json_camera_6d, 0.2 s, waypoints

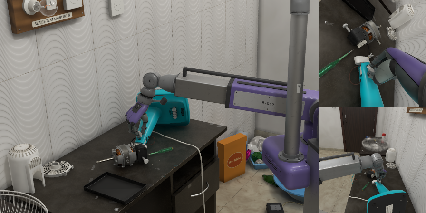R -81 109 1995, 14 79 60, -80 45 -40, 6, tips 16 37 121, 23 61 122, 4 57 122, -8 29 69, -16 31 59. Camera 898, -5 -93 -37
{"arm": {"position": [-0.081, 0.109, 1.995], "rotation": [0.586, 0.420, -0.693, -0.798, 0.450, -0.401], "gripper": 0.006, "thumb": [0.016, 0.037, 0.121], "index": [0.023, 0.061, 0.122], "middle": [0.004, 0.057, 0.122], "ring": [-0.008, 0.029, 0.069], "little": [-0.016, 0.031, 0.059]}}

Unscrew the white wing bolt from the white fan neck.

{"arm": {"position": [-0.081, 0.108, 1.995], "rotation": [0.900, 0.191, -0.392, -0.425, 0.584, -0.691], "gripper": 0.000, "thumb": [0.018, 0.064, 0.107], "index": [0.021, 0.046, 0.118], "middle": [0.005, 0.043, 0.115], "ring": [-0.008, 0.029, 0.066], "little": [-0.016, 0.031, 0.057]}}
